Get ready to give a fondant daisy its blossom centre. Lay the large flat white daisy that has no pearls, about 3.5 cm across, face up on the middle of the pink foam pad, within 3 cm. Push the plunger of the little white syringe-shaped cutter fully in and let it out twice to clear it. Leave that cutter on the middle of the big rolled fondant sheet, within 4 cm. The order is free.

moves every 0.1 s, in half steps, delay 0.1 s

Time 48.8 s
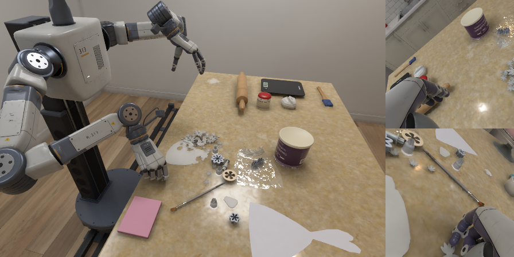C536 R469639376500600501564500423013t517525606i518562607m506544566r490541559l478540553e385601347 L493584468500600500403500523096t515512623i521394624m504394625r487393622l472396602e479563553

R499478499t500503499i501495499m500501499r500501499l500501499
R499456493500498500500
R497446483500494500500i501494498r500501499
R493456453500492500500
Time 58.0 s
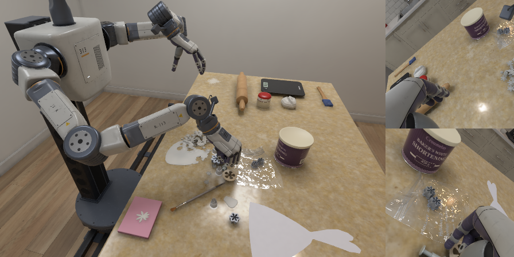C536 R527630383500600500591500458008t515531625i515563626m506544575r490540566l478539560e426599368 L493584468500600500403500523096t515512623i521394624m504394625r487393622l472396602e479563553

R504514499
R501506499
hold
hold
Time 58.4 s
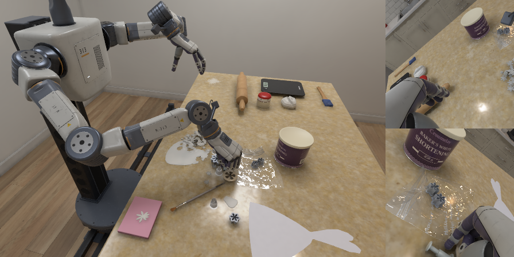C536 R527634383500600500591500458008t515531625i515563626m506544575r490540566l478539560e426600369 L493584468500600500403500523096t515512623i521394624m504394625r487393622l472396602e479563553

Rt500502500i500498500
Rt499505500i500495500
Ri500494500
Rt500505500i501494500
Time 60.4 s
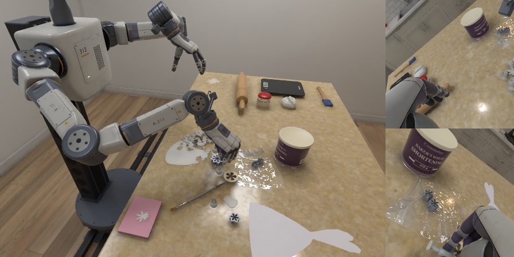C536 R523623385501600500591499458000t515536624i516557626m507544564r490542556l478541551e425596366 L493584468500600500403500523096t515512623i521394624m504394625r487393622l472396602e479563553

R405492536
R400498539m500500499r500501499
R403500539
R407502537
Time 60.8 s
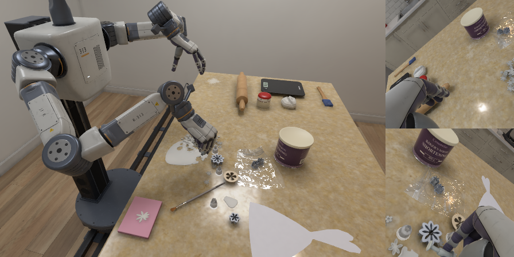C536 R505622391501600500591499458000t515536624i516556626m507545563r490542556l478542551e416600360 L493584468500600500403500524096t515512623i521394624m504394625r487393622l472396602e479563553

R415508534e457508478
R427520529e462508482
R451534519
R475544509
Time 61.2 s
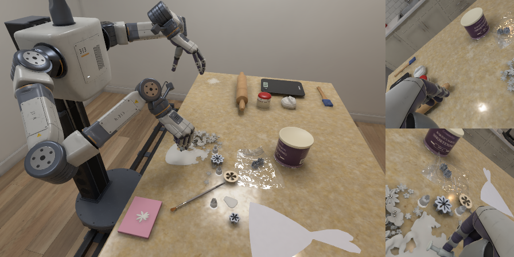C536 R489624397501600500591499458000t515536624i516556626m507545563r490543556l478542551e407602355 L493584468500600500403500523096t515512623i521394624m504394625r487393622l472396602e479563553

R490544504
R499534501
R500522500
hold
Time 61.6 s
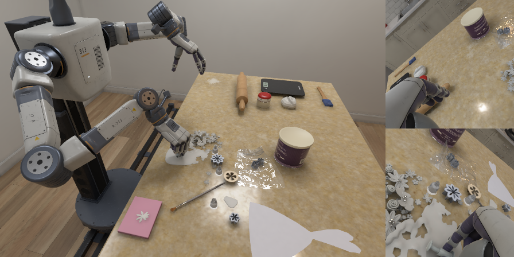C536 R487632398500600500591500458000t515536624i516556626m507545563r490543556l478542551e403605355 L493584468500600500403500523096t515512623i521394624m504394625r487393622l472396602e479563553

hold
R500500500
hold
hold
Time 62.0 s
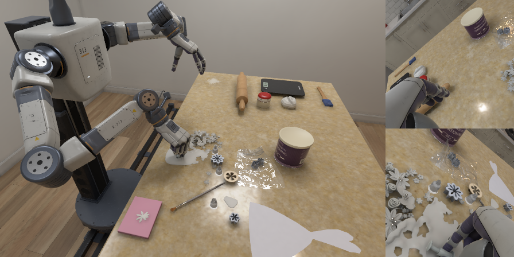C536 R487633398500600500591500458000t515536624i516556626m507545563r490543556l478542551e403606355 L493584468500600500403500523096t515512623i521394624m504394625r487393622l472396602e479563553

hold
hold
R500498500t501507498i501493498
R500496500t500501500i500499500
R500494500t500498500i500502500
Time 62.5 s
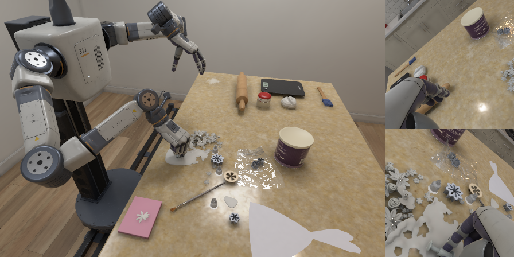C536 R487633398500600500591500458000t515536624i516557626m507545563r490543556l478542551e403606355 L493584468500600500403500523096t515512623i521394624m504394625r487393622l472396602e479563553

R500492500t500496500i499504500
R500492500t500490499i499511499m500500502r500499502l500499501
R500492500t500478499i499522499m500497504r500498506l501497503
R500494500t501477500i500524500m500500505r500499505l501498505
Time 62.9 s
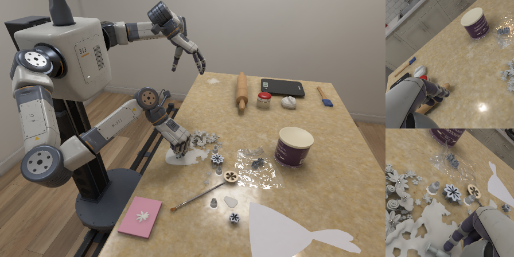C536 R487631398500600500591500458008t515531624i515562626m507545563r490542556l478541551e403605355 L493584468500600500403500523096t515512623i521394624m504394625r487393622l472396602e479563553

Ri500516500m500500506r500499503l500499503
R500498500t500493500m500500506r500500502l500500502
Ri500501500m500500505r500500502l500500502
Rm500500504r500500502
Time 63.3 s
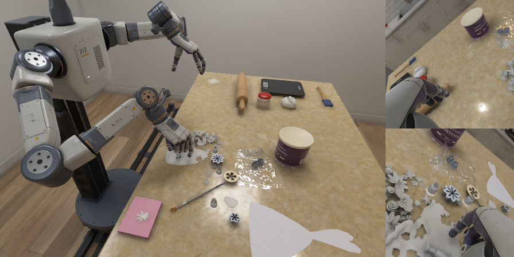C536 R487631398500600500591500458041t515509624i515585625m507544571r490541561l478539555e403605355 L493584468500600500403500523096t515512623i521394624m504394625r487393622l472396602e479563553

Rr500500502l500500502
Rr500500502
Rr500500502l500500502
hold
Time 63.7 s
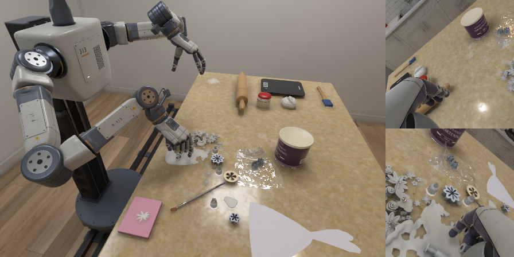C536 R487630398500600500591500458041t515508624i515585626m507544574r490541564l478539558e403605355 L493584468500600500403500523096t515512623i521394624m504394625r487393622l472396602e479563553

Rl501500501
R501500501500492500500r500500501
R501498501500468500500
R501498501500446500500
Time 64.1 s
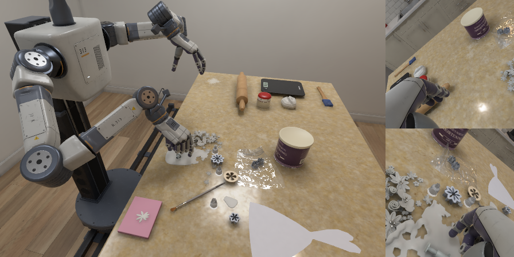C536 R487630399500600500593500462041t515508624i515585626m507544574r490541566l479539559e403605355 L493584468500600500403500523096t515512623i521394624m504394625r487393622l472396602e479563553

R500500500500434500500
R500502500500434500500
R501502499501434499500
R500502500501434499500
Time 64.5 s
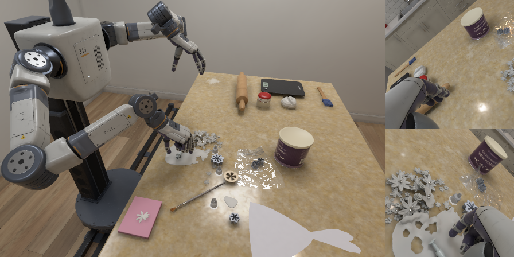C536 R487631399500600499600500507041t515508624i515585626m507544574r490541566l479539559e397601350 L493584468500600500403500523096t515512623i521394624m504394625r487393622l472396602e479563553

R500502500501434499500
R500504500500434500500
R501504499500432500500
R501504499501432501500
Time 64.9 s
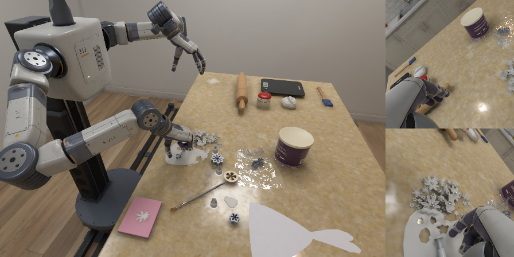C536 R487631399500600500585500553041t515508624i515585626m507544574r490541566l479539559e395597348 L493584468500600500403500523096t515512623i521394624m504394625r487393622l472396602e479563553

R501502501503434500500
R500504500500436500500
R500508500499446499500
R500508500500460500500
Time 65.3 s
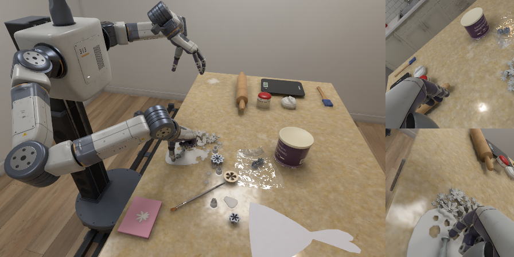C536 R487632399500600500552500585041t515508624i515585626m507544574r490541566l479539559e400598350 L493584468500600500403500523096t515512623i521394624m504394625r487393622l472396602e479563553

R500506500500478500500
hold
hold
hold
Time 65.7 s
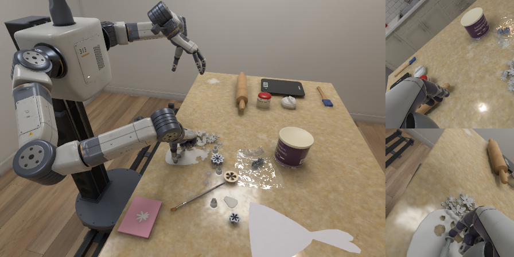C536 R487633399500600500540500592041t515508624i515585626m507544574r490541566l479539559e404598352 L493584468500600500403500523096t515512623i521394624m504394625r487393622l472396602e479563553

Rt500503500i500498500
Rt500513500i500488500
hold
Rt500501500i500499500
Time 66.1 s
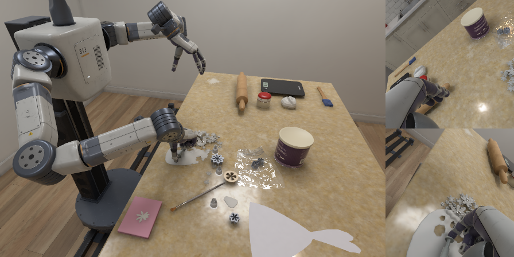C536 R487633399500600500540500592031t515515624i515578626m507544574r490541566l479539559e404598352 L493584468500600500403500523096t515512623i521394624m504394625r487393622l472396602e479563553

Rt501504499i501496499m500500499r500500499l500500499
Rt501511498i501488498m500500497r500500497l500500497
Rt501516497i502484497
Rm500500497r500500497l501500497
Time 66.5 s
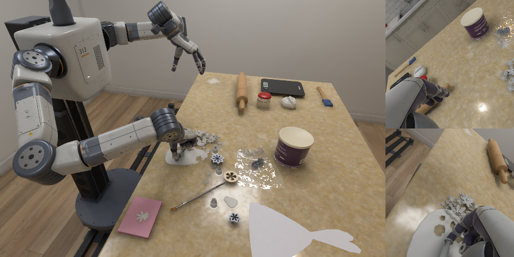C536 R487633399500600500540500592026t515518624i515575625m507544572r490541564l479539557e404598352 L493584468500600500403500523096t515512623i521394624m504394625r487393622l472396602e479563553

Rt501517497i502484497m500500497r500500497
Rm500500497l501501498
Rm500500497r499500497l500500498
Rm500500497l500500498
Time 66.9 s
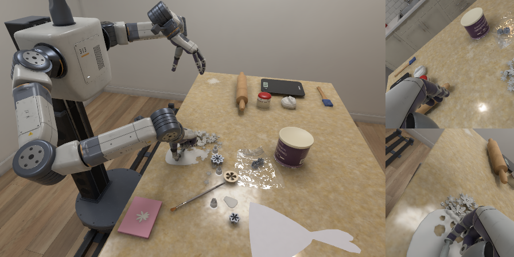C536 R487633399500600500540500592025t515519624i516575625m507544569r491541561l479540555e404598352 L493584468500600500403500523096t515512623i521394624m504394625r487393622l472396602e479563553

Rt501515498i501485498r500500498l500500498
Rt500507499i500493499m500500499r500501500l500501500
Rt500499500i500501500m500500502r500500501l500500501
Rt500497500i500502500
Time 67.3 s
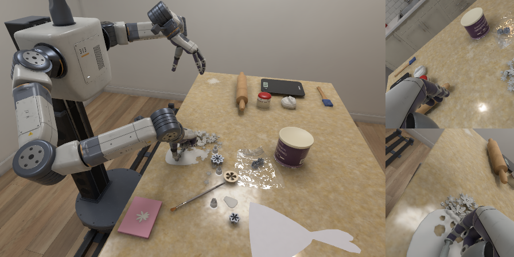C536 R487633399500600500540500592026t515519624i515575625m507544566r490541559l479540553e404598352 L493584468500600500403500523096t515512623i521394624m504394625r487393622l472396602e479563553

Rt500496500i501504500r500500501l501500501
hold
hold
hold
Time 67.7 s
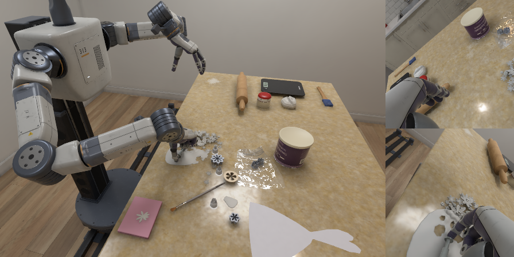C536 R487633399500600500540500592033t515514624i516580625m507544568r490541561l479540554e404598352 L493584468500600500403500523096t515512623i521394624m504394625r487393622l472396602e479563553

hold
hold
hold
Rt500506500i499495500m500500506r500500506l500499505
hold
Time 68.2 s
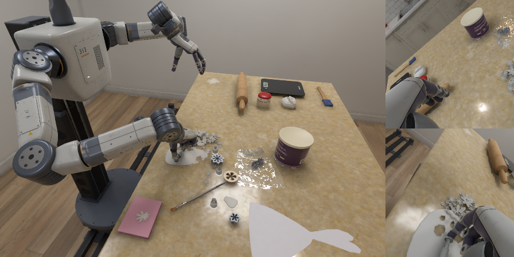C536 R487633399500600500540500592033t515514624i516580625m507544569r490541561l479540555e404598352 L493584468500600500403500523096t515512623i521394624m504394625r487393622l472396602e479563553

Rt500502500i499499500
Rt500507499i500494499m499500500r500500499l500501500
Rt501513498i502487498m500500497r500500497l500500497
Rt501517497i502483497
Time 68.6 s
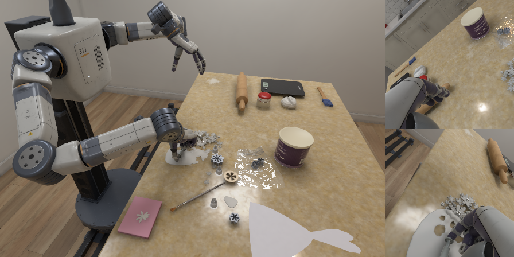C536 R487633399500600500540500592027t515518624i515577625m506544574r490541565l479539559e404598352 L493584468500600500403500523096t515512623i521394624m504394625r487393622l472396602e479563553

Rm500500497r500500497l501500497
Rt501517497i501483497m500500497r500500497
Rm500500497l501501498
Rm500500497r500500497l500500498
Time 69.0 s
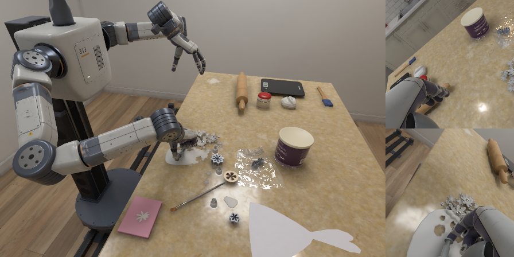C536 R487633399500600500540500592025t515520624i515575625m506544569r490540561l479539555e404598352 L493584468500600500403500523096t515512623i521394624m504394625r487393622l472396602e479563553

hold
Rm500500497r499500497l500500498
hold
Rm500500497r500501498l500501499
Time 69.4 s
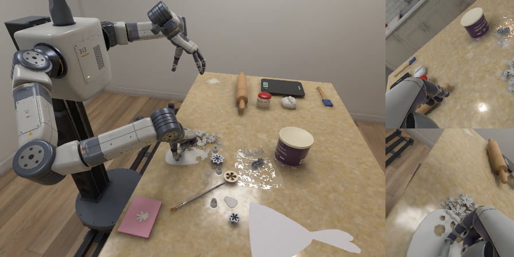C536 R487633399500600500540500592025t515520624i515575625m506544566r490540558l479540553e404598352 L493584468500600500403500523096t515512623i521394624m504394625r487393622l472396602e479563553

hold
hold
Rt500517497m500501499r500501499l500501499
Rt500510498i501490498
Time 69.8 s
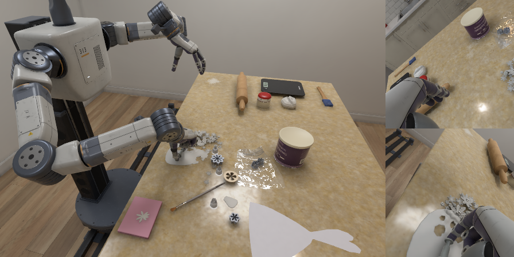C536 R487633399500600500540500592025t515520624i515575625m506544563r490541557l479541552e404598352 L493584468500600500403500523096t515512623i521394624m504394625r487393622l472396602e479563553

Rt500502500i500498500m500500501r500499500l500499500
Rt501498500i500502500m500499501r500499501l500499501
Rt501496500i500504500
Rt500492500i500507500m500499501r500500501l500500501
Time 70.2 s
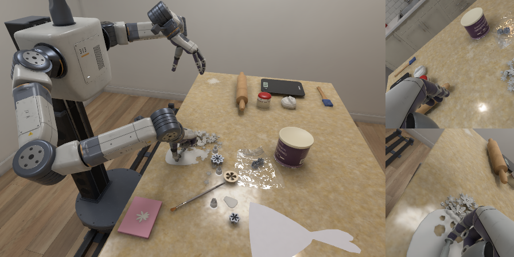C536 R487633399500600500540500592030t515517624i515578625m506544564r490541557l478540552e404598352 L493584468500600500403500523096t515512623i521394624m504394625r487393622l472396602e479563553

Rt500492500i500507500m500499505r500500502l501498502
Ri500505500m500500506r500501505l501499505
Rt500498500i500501500m500500506r500500504
Rm500501505l500500503
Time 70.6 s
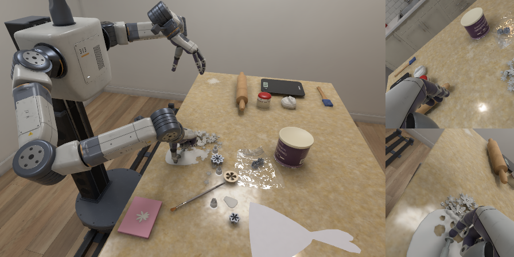C536 R487633399500600500540500592041t515509624i515585625m506543569r491541561l479539556e404598352 L493584468500600500403500523096t515512623i521394624m504394625r487393622l472396602e479563553

Rr499500502l500500502
Rm500500502l500500502
Rr500500502
Rm500500501r500500502l500500501
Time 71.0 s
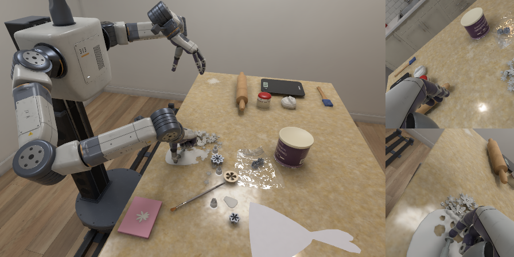C536 R487633399500600500540500592040t515509624i515585625m506543574r490541564l478539559e404598352 L493584468500600500403500523096t515512623i521394624m504394625r487393622l472396602e479563553

R500494500
R500480500r500499501
R500462500r500499501e506480494
R500442500
R500430500
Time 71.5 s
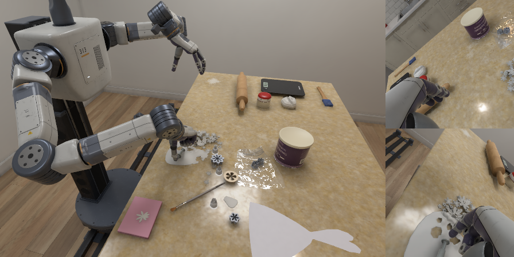C536 R487629399500600500540500592041t515509624i515585625m506544574r490540566l478539559e404596351 L493584468500600500403500523096t515512623i521394624m504394625r487393622l472396602e479563553

R500424500
R500426500
R500432500
R500440500
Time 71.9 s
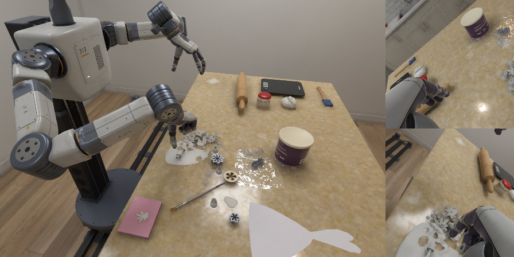C536 R487614399500600500540500592041t515509624i515585625m506544574r490540566l478539559e407591351 L493584468500600500403500523096t515512623i521394624m504394625r487393622l472396602e479563553

R500454500
R500466500
R500484500
hold
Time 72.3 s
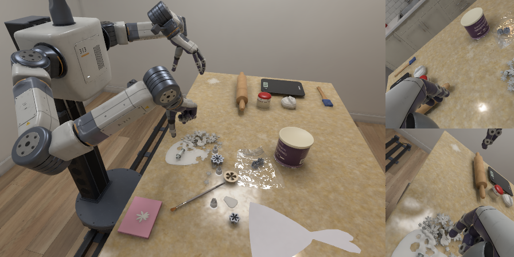C536 R487604399500600500540500592041t515509624i515585625m506544574r490540566l478539559e410587351 L493584468500600500403500523096t515512623i521394624m504394625r487393622l472396602e479563553

hold
hold
hold
hold
